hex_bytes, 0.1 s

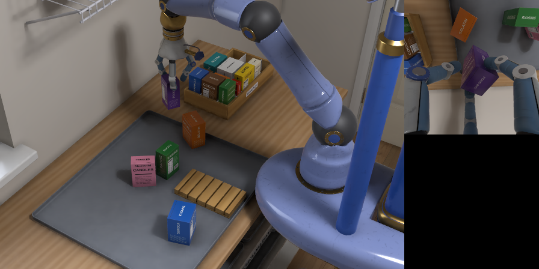R -69 1043 1474, 0 100 -2, -90 -1 -43, 44, tips 0 -27 144, 29 13 146, -29 13 145. Base. Camera 1273, 1 65 76, 100 -1 0

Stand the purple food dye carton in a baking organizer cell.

73B70D7D6802808736CB2800800800800800800800800800800800800
